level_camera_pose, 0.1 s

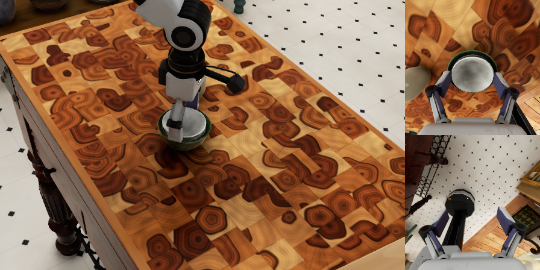R -263 449 9, 0 100 0, -31 0 -95, 96. L 2 662 690, 0 100 0, -31 0 -95, 85. Camera 717, 4 71 70, 100 -6 0
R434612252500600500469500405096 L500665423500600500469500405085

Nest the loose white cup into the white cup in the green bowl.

L501666423500600500469500405077
